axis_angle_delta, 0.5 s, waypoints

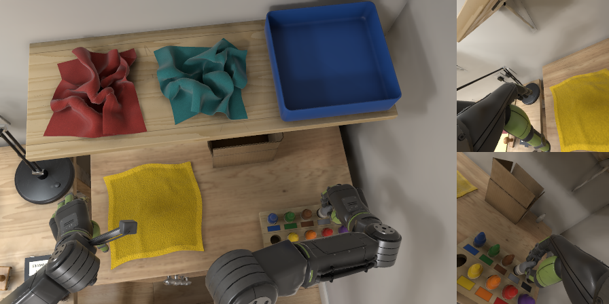R 256 -582 102, 3 0 -100, 94 -33 3, 9, tips 15 34 124, 23 58 125, 6 58 125, -10 43 56, -22 42 51. L 482 -94 177, 0 0 -100, -100 0 0, 96, tips 15 12 123, 21 -106 124, 4 -106 125, -13 -107 122, -28 -104 102. Base. Camera 230 -273 1044, 27 -17 -95, -50 -87 1

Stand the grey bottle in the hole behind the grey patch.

right position: 0.1 0.0 -0.3; rotation: -0.98 -0.19 0.00 0.6; gripper: 0.0; thumb: 0.0 1.2 -0.4; index: -0.1 -0.7 -0.3; middle: 0.0 -0.6 -0.3; ring: 0.0 0.0 0.0; little: 0.0 0.0 0.0
left position: 0.0 0.0 0.0
base: 0.0 0.0 0.0
